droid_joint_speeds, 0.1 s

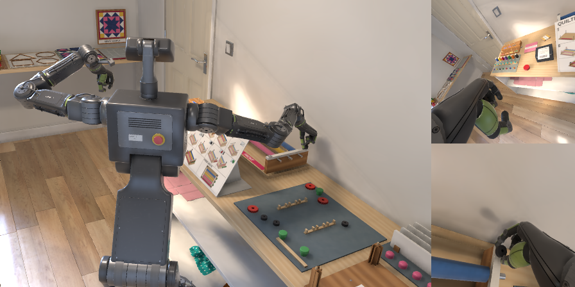R joints 42 63 -29 57 32 -73 60, 473 -700 925, -1 0 -100, 28 -96 0, 3, tips 0 33 124, 29 56 125, 7 45 69, -10 42 62, -21 40 56. L joints 83 73 -49 126 86 -89 36, 399 267 1168, 0 -1 -100, -96 27 0, 16, tips 17 -26 107, 17 -69 108, 6 -44 74, -10 -40 66, -22 -39 60. Torso joints 460. Base. Camera -1476 -281 1857, 90 1 -44, 4 -100 6

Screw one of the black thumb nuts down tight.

[0.00, 0.00, 0.00, 0.00, 0.00, 0.00, 0.00, 1.00, 0.002, -0.013, 0.002, -0.015, 0.010, 0.003, 0.000, 0.000, 0.000, 0.000, 0.000, 0.000, 0.000, 0.000, 0.000, 0.00, 0.00, 0.00, 0.00, 0.00, 0.00, 0.00, 0.84, 0.000, 0.000, 0.000, 0.000, 0.000, 0.000, 0.000, 0.000, 0.000, 0.000, 0.000, 0.000, 0.000, 0.000, 0.000, 0.000, 0.000, 0.000, 0.00]
